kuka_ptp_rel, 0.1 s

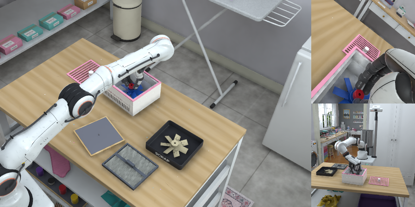R joints -1 62 30 -1 114 -135, 762 140 78, 0 -1 -100, -16 99 -1, 18, tips 21 46 176, 33 86 178, 9 84 178, -14 61 79, -31 59 72. Torso joints 450. Base. Camera -117 -863 1318, 50 49 -71, 73 -68 6

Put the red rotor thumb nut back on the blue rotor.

PTP_REL {A1 -0.02, A2 0.14, A3 0.05, A4 0.12, A5 -0.23, A6 0.03}
GRIP(3.0)
